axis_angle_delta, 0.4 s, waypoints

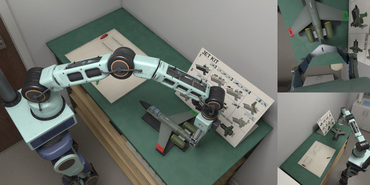R 490 -493 146, 0 -1 -100, 99 14 0, 103. Base. Camera -74 -754 1203, 38 47 -80, 78 -62 0

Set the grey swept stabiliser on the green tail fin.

position: 0.0 0.0 -0.2; rotation: -0.85 0.29 -0.43 0.1; gripper: 10.1
